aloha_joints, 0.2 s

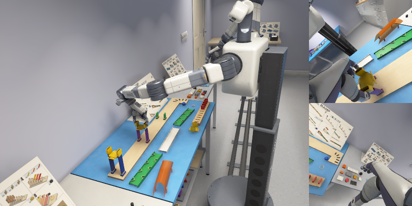R joints -7 146 -40 123 60 9 70, 409 -473 334, 0 0 -100, 100 0 0, 96, tips 15 -12 123, 21 106 124, 4 106 125, -13 107 122, -28 104 102. L joints 74 37 -89 50 -78 108 27, 543 349 149, 0 1 -100, 98 21 0, 48, tips 15 -4 124, 15 -88 126, 6 -45 62, -10 -42 56, -22 -41 51. Torso joints 789. Base. Camera -291 1254 842, 56 -71 -42, -81 -58 -9
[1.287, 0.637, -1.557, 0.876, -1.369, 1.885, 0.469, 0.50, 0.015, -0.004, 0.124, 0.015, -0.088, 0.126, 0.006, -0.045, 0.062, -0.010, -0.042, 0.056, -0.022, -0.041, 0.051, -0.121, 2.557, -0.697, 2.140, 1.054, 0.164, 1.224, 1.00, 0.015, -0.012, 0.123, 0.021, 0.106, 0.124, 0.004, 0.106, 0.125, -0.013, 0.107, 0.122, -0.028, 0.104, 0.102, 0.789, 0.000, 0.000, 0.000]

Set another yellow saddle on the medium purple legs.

[1.283, 0.637, -1.556, 0.872, -1.369, 1.881, 0.463, 0.34, 0.015, -0.020, 0.124, 0.016, -0.072, 0.125, 0.006, -0.044, 0.063, -0.010, -0.042, 0.057, -0.021, -0.041, 0.051, -0.121, 2.557, -0.697, 2.140, 1.054, 0.164, 1.224, 1.00, 0.015, -0.012, 0.123, 0.021, 0.106, 0.124, 0.004, 0.106, 0.125, -0.013, 0.107, 0.122, -0.028, 0.104, 0.102, 0.789, 0.000, 0.000, 0.000]
